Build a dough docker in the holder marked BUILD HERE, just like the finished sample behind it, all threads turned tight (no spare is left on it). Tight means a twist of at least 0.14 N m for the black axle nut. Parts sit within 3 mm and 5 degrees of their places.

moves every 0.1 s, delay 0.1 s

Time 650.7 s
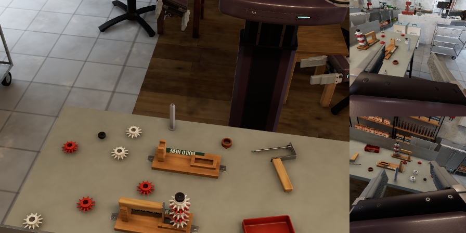C545 R495714589490507401409458506094e492644656 L605721527401506492493513599094e668650522

hold
R501502500 L500502500
R501508500e500508500 L500508500e500508500
R500515500e500516500 L501516500e500516500
R500522500e499522500 L501522500e501523500
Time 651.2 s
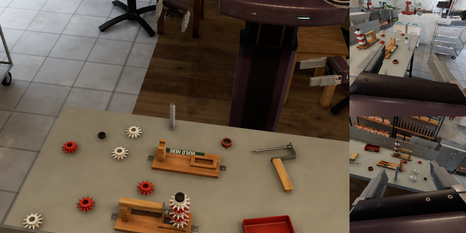C545 R495718589490507401409458506094e492647656 L605725528401506492493513599094e668654522

R500525499e499526501 L501525500e500526499
R501524499e500524500 L500524499e500524500
R501522500e500523500 L500523499e500523500
R500519500e500519500 L500519500e500519500
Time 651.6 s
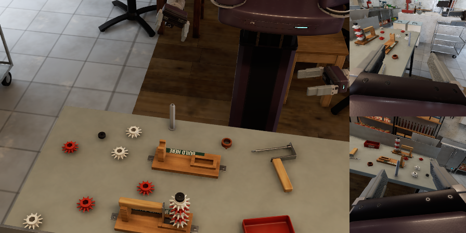C545 R495728589490507401409458506094e492658656 L605735527401506492493513599094e668665521

R500517500e500517500 L501517500e500517500
R500517500e500517500 L501517500e500517500
R501516500e501516500 L501517500e500517500
R501516500e501516500 L500516500e500517500
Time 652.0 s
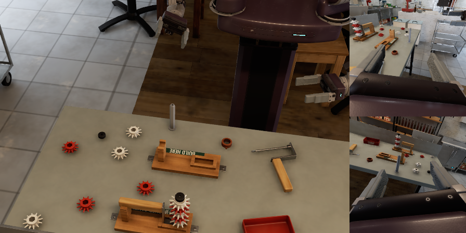C545 R495736589490507401409458506094e492666656 L605743527401506492493513599094e668672521

R500512500e501512499 L500512500e499513501
R500506500e501506499 L500506500e499506501
hold
L501500500
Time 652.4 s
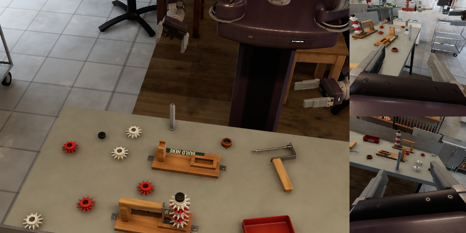C545 R495739589490507401409458506094e492669656 L605746527401506492493513599094e668675522

hold
hold
R501499499500499502460
R501498497501497505460
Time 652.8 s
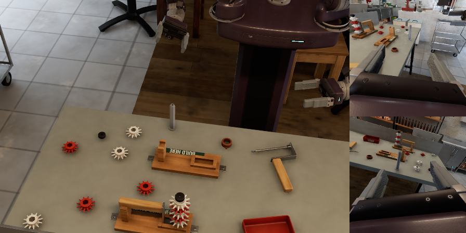C545 R495739589490507401410457506090e492669656 L605746527401506492493513599094e668676522

R500498495501495509460
R500497493501493513479
R500497491501491516500
R501496491502490517500
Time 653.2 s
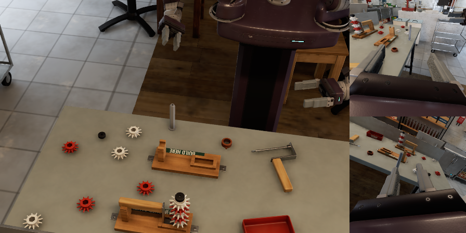C545 R495738586499508400419442496038e488667651 L605746527401506492493513599094e668676522

R501496491502490517500
R500497492502491517500
R500497492502491516500
R500497492502490516500
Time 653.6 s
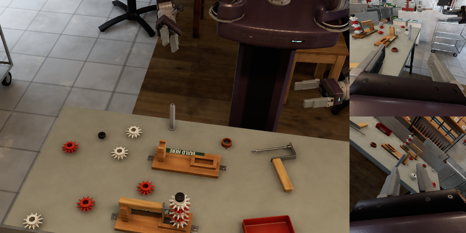C545 R495737583511513401437424484038e485662643 L605746527401506492493513599094e668676522

R501497491501490517500
R500497492501491517500
R500496492500491516500
R501496491499490516500
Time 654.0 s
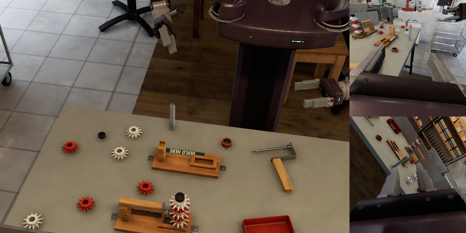C545 R495736579521518404461412475038e482658636 L605746527401506492493513599094e668676522

R501496490498489516500
R501496491497489516500
R501495491497490515500
R501495491497490515500
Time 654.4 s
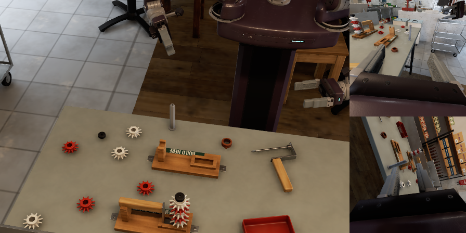C545 R495734574531521407487404474038e480654628 L605746527401506492493513599094e668676522

R501496491497489516500
R501496491496489516500
R501496491496489516500
R501496491497490515500
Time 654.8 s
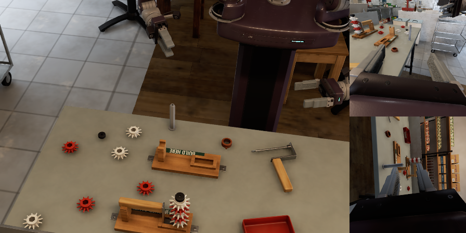C545 R495733570541525412514403479038e480651620 L605747527401506492493513599094e668676522

R501497491497490515500
R501497490496489515500
R502500490495489515500
R502502490494489514500
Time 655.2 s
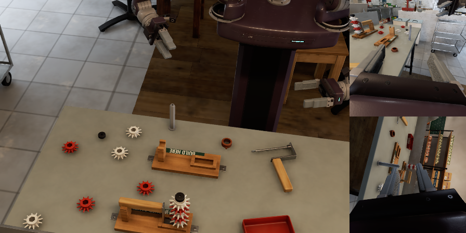C545 R495732566548531418538408488038e480648613 L605747527401506492493513599094e668676522

R503503490493488513500
R503504489493488514500
R503505489493488514500
R503505489493488514500
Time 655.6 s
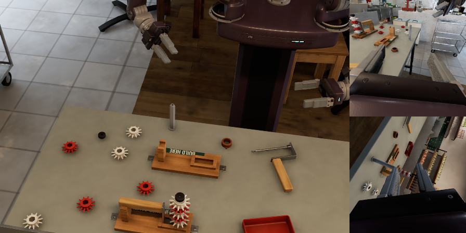C545 R496734561556534424557418506038e479649605 L605747527401506492493513599094e668676522

R503505489493488514500
R503505489493488513500
R502505490493489513500
R502504491494490513500
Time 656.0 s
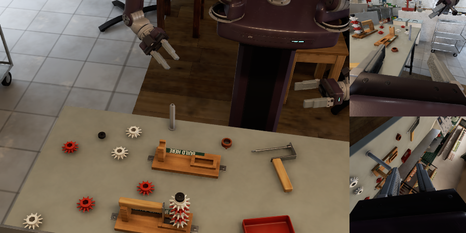C545 R497737556562538431569432525038e479649598 L605747527401506492493513599094e668676522

R502502494496493508500
hold
hold
hold
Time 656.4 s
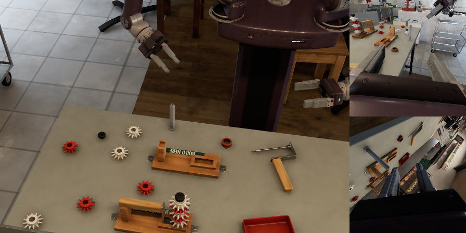C545 R498737554563540434572438532038e479649596 L605747527401506492493513599094e668676522

hold
R501499501500500501500
R501498502
hold
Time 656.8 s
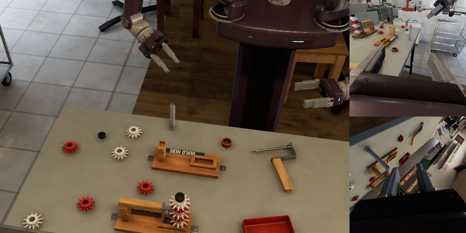C545 R498737554563540434572439531038e480649596 L605747527401506492493513599094e668676522

hold
hold
R502501496497495505500
R504503491493490510500
R505504488491488512500
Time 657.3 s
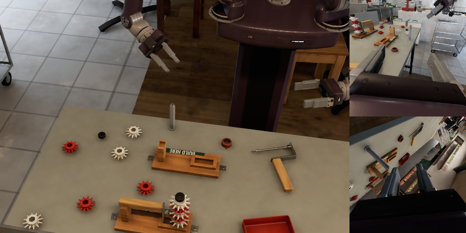C545 R498738553564542436574443537038e480649593 L605746527401506492493513599094e668676522

R505504488491487511500
R506503488491487511500
R506503488490487511500
R506503488490487510500
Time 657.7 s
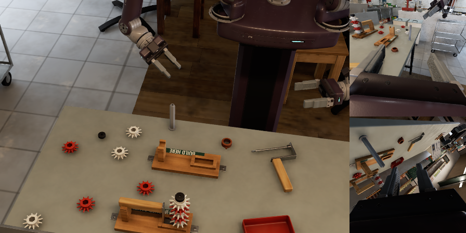C545 R500739547569545443572462558038e481650586 L605747527401506492493513599094e668676522

R506503489491487510500
R506503489490487511500
R506503488490487511500
R505503488490488510500
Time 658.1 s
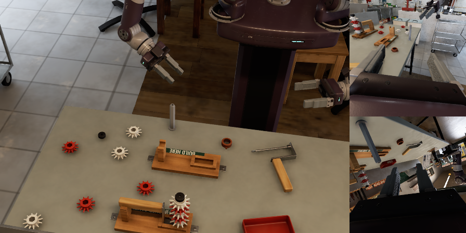C545 R502741542572548450563483575038e483650579 L605747527401506492493513599094e668676522

R505503488490488510500
R506503488490487510500
R507503488490487510500
R508503488490487509500
